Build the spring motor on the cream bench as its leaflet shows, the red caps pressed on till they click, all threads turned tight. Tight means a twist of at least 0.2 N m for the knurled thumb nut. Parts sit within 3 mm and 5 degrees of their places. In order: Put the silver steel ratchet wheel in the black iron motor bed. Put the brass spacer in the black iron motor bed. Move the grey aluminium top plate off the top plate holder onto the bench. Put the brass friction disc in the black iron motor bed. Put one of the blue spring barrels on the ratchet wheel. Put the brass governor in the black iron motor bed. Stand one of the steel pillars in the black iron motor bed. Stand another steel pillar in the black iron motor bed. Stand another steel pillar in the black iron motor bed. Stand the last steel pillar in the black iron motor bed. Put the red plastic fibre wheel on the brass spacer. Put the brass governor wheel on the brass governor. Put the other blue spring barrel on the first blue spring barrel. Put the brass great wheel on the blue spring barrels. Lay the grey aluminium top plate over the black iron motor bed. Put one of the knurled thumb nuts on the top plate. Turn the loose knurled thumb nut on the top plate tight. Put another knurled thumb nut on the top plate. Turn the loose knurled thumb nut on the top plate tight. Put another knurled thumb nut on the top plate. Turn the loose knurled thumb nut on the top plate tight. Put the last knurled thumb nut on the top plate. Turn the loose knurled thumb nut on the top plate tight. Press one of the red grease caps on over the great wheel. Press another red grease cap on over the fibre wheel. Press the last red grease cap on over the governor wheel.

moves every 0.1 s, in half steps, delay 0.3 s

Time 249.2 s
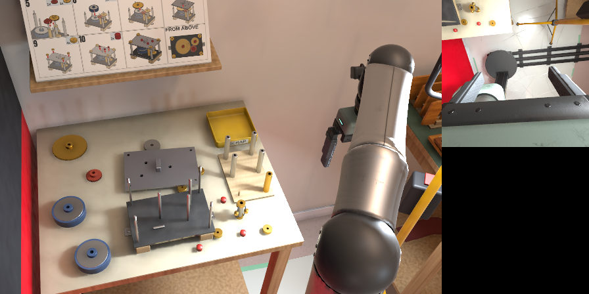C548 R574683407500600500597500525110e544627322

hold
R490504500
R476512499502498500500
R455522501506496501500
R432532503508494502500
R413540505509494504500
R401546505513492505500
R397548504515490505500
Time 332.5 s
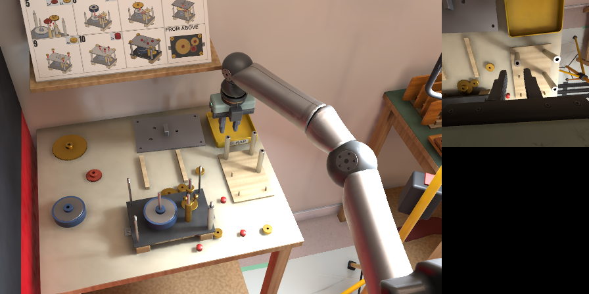C548 R516742481498600508597500524027e573687406

R500500500
hold
hold
hold
hold
R498500500
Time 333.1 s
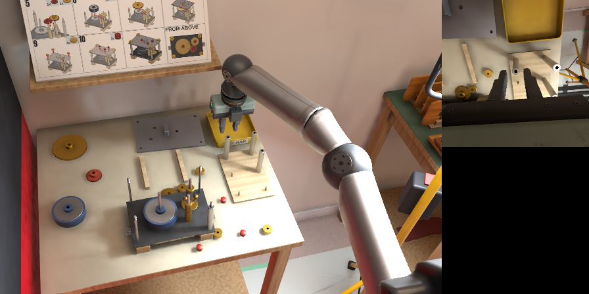C548 R516745485497599510597500524027e573689407

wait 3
R502514498
R502528498
R502536500
R502538500
R500534500
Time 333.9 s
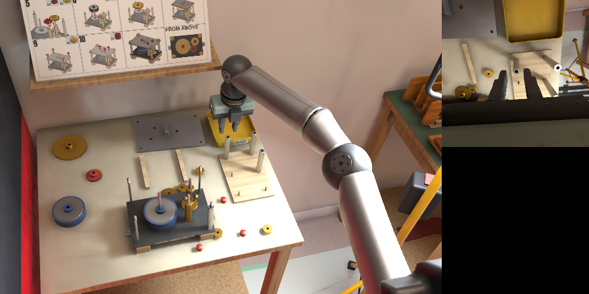C548 R516746484497599510597500524027e573689407

R500524500
hold
hold
R500500500502500500473
hold
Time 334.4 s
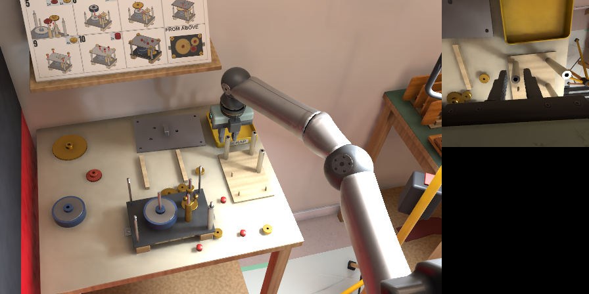C548 R516755484497600510597500524027e574691408

R502500500500500500500
hold
hold
hold
R500482500
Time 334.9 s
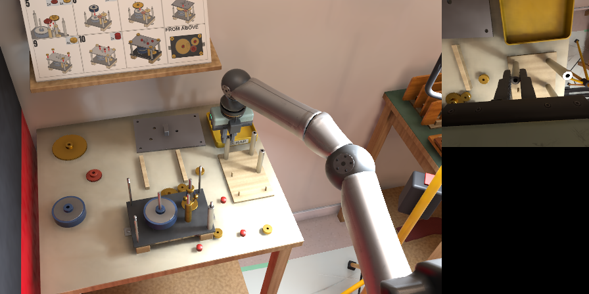C548 R517756484497599510597500524014e575691408

R498466500
R497462495
R494464489
R486456469
R474446448e514454482
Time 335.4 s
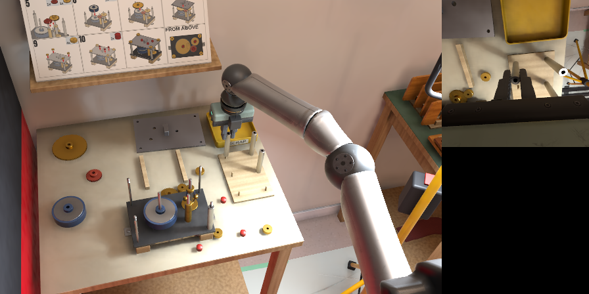C548 R516751484497599510597500524014e574690408

R465434430e513444476
R459424421e506438469
R458420414
R457424416
R462434425
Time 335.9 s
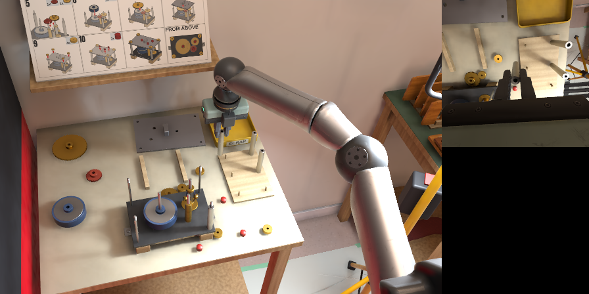C548 R510736471497599511597500524014e577679403

R466446436
R474460448
R481474462
R488496477
R494510491
